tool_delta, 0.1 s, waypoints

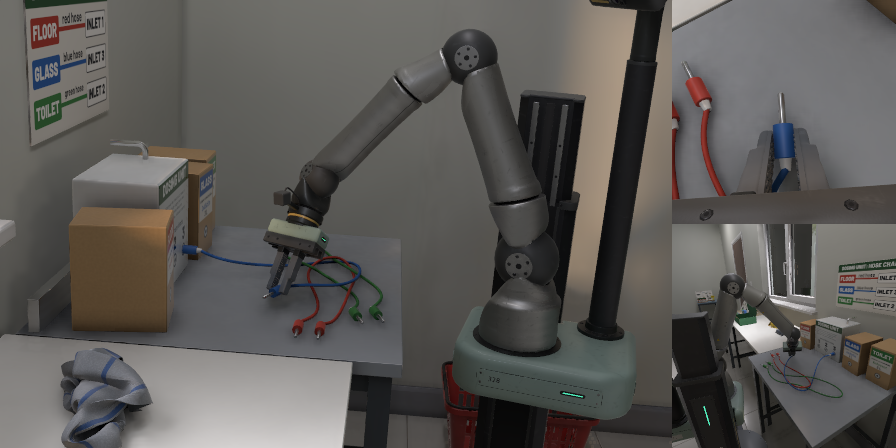R -75 572 1503, -29 82 -49, -86 0 51, 17. Base. Camera 615, 2 28 96, 100 -6 0

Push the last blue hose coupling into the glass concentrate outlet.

R502521466490500514484 B500500501
